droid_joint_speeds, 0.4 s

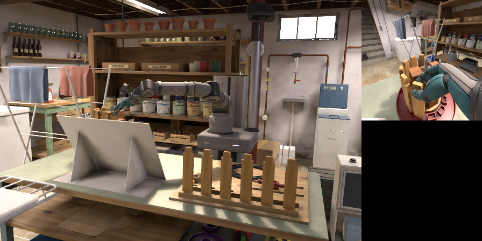R joints -9 69 -81 64 20 57 121, 512 -401 246, 40 -58 -71, -82 -57 0, 18, tips 13 24 104, 20 55 105, 6 55 106. Torso joints 584. Base. Camera 1741 411 461, -92 -36 -17, -36 93 1

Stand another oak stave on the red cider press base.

[-0.01, -0.05, -0.04, -0.35, -0.06, 0.33, 0.04, 0.71, -0.001, -0.006, 0.002, 0.000, 0.007, 0.000, 0.000, 0.007, 0.000, 0.000, 0.000, 0.000, 0.000]
